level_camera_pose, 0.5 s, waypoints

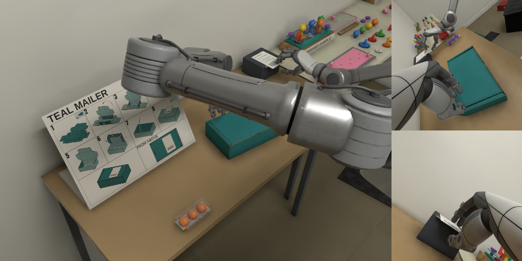R 349 837 1288, -53 63 57, -43 -78 46, 28, tips 15 29 134, 25 73 136, 7 73 135, -11 74 132. L 72 782 935, -9 99 -7, -75 -12 -65, 20, tips 16 -33 134, 25 -69 135, 6 -68 135, -11 -70 131. Base. Camera 916, 0 68 73, 100 0 0
R587709572447563557457422546028t500500500i500500500m500500500r500500500 L518695484491599493425488435020t500500500i500500500m500500500r500500500 B500500500

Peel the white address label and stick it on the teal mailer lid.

R584709576447563557457422545028 Li500500499
